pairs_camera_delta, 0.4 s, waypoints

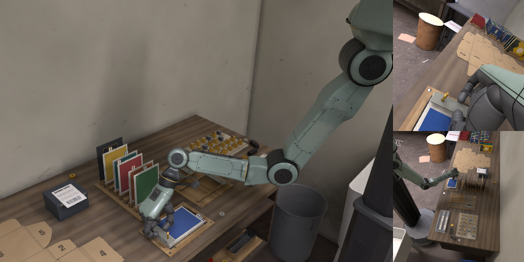R -122 344 1189, 8 91 41, -75 33 -58, 8, tips 22 37 128, 24 73 131, 8 54 76, -13 52 68. Base. Camera 899, 3 -88 -48

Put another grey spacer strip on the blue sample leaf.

position x=+0 y=+1 z=+0 rotation rx=+0.0 ry=+0.0 rz=+0.1 grip=-2 thumb thumb_x=+1 thumb_y=+0 thumb_z=+0 index index_x=+0 index_y=-1 index_z=+0 middle middle_x=+0 middle_y=+0 middle_z=+0 ring ring_x=+0 ring_y=+0 ring_z=+0
